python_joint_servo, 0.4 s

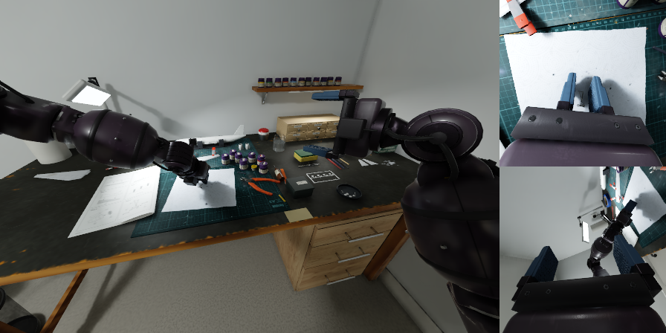R joints 94 22 -16 109 -115 61 91, 731 115 280, 21 97 -12, -23 -7 -97, 94. L joints 6 109 16 118 -131 51 86, 695 471 26, 53 23 -82, 41 -91 1, 24. Torso joints 33. Camera 366 48 387, 72 46 -52, 54 -84 0
right.servo_j([1.643, 0.378, -0.275, 1.897, -2.000, 1.071, 1.588])
right.gripper.move(0.094)
left.servo_j([0.101, 1.901, 0.277, 2.058, -2.278, 0.890, 1.507])
left.gripper.move(0.024)
torso.move(0.033)

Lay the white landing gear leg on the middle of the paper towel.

left.servo_j([0.111, 1.873, 0.298, 2.066, -2.267, 0.920, 1.474])
